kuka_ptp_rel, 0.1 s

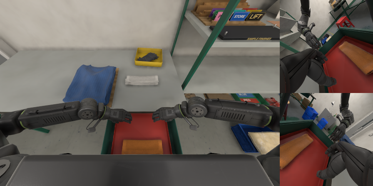R joints 67 70 -101 136 84 -31 -37, 301 -115 173, 5 16 -99, -1 99 16, 54, tips 12 6 104, 17 73 105, 4 73 105, -10 74 102, -23 75 92. L joints 52 66 -86 137 74 -37 -27, 293 90 172, 5 -16 -99, 1 99 -16, 57, tips 13 -5 105, 17 -74 105, 3 -74 105, -10 -74 103, -23 -76 91. Torso joints 662. Base. Head 0 54. Camera 125 0 684, 58 0 -81, 0 -100 0

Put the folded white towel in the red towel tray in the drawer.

R: PTP_REL {A1 1.06, A2 -0.98, A3 1.47, A4 -2.23, A5 4.08, A6 -1.29, A7 -2.50}
R: GRIP(54.5)
L: PTP_REL {A1 1.51, A2 -0.92, A3 1.22, A4 -2.19, A5 4.06, A6 -1.12, A7 -2.38}
L: GRIP(57.0)
